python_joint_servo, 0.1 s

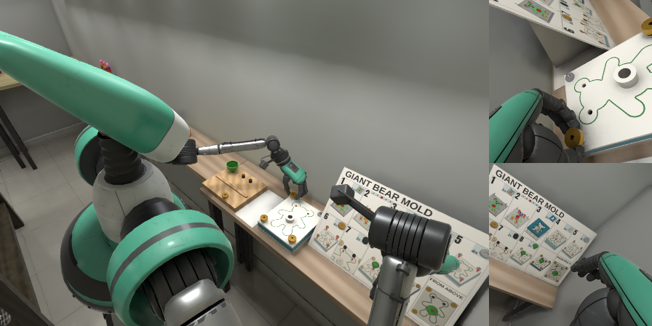R joints 2 66 46 128 78 -106 20, 338 -400 369, 0 0 -100, 100 0 0, 96, tips 15 -12 123, 21 106 124, 4 106 125, -13 107 122, -28 104 102. L joints 52 28 -51 75 73 -65 -37, 557 80 67, 1 1 -100, -40 91 1, 20, tips 15 -30 124, 24 -65 125, 6 -66 125, -10 -41 58, -22 -41 52. Torso joints 346. Base. Camera -12 -479 810, 42 68 -60, 83 -55 -3
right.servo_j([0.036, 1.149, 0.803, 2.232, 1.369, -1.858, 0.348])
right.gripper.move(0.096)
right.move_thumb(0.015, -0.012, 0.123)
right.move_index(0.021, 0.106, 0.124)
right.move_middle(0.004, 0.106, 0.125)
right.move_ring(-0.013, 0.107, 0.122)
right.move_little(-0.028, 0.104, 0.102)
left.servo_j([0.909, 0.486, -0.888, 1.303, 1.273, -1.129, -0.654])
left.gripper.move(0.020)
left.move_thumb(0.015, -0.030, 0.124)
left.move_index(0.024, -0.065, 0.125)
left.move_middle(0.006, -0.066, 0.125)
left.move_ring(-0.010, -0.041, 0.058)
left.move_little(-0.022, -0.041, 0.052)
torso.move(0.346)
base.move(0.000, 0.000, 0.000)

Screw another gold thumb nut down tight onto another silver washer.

left.servo_j([0.971, 0.416, -0.883, 1.128, 1.421, -1.253, -1.006])
left.gripper.move(0.006)
left.move_thumb(0.015, -0.033, 0.124)
left.move_index(0.024, -0.064, 0.125)
left.move_middle(0.006, -0.065, 0.125)
left.move_ring(-0.010, -0.040, 0.058)
left.move_little(-0.021, -0.041, 0.052)
